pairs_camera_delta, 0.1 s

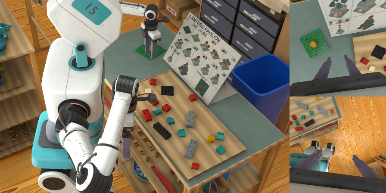R -64 151 1384, -3 71 70, 2 70 -71, 128. L 28 -231 2094, -2 70 71, 49 63 -61, 54. Base. Camera 2146, 3 -71 -70

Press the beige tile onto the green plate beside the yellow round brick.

R: position x=+0 y=+0 z=+0 rotation rx=+0.0 ry=+0.0 rz=+0.0 | L: position x=-2 y=+37 z=-36 rotation rx=-0.6 ry=+3.9 rz=+4.2 grip=+1 | base forward=+0 left=+0 turn_left=+0.0
